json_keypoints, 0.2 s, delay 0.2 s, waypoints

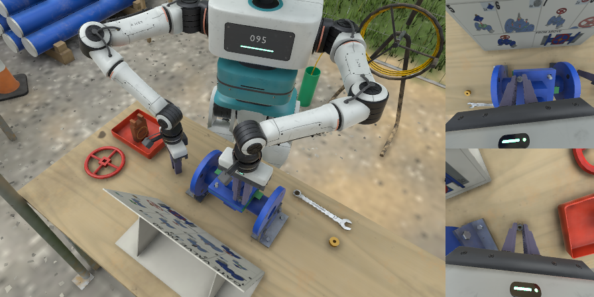R 373 -209 15, 0 0 -100, -75 -66 0, 16. L 524 46 169, 0 0 -100, -28 -96 0, 16. Base. Camera 991 87 962, -61 -13 -78, -24 97 3
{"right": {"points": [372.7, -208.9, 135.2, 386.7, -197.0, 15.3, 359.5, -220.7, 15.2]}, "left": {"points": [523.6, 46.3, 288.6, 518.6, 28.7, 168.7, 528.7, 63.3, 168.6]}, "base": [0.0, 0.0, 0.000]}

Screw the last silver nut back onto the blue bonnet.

{"right": {"points": [373.2, -208.7, 135.4, 381.2, -202.0, 15.4, 365.9, -215.3, 15.4]}, "left": {"points": [524.4, 46.4, 287.7, 518.7, 25.5, 167.7, 530.5, 66.9, 167.7]}, "base": [0.1, 0.2, 0.000]}
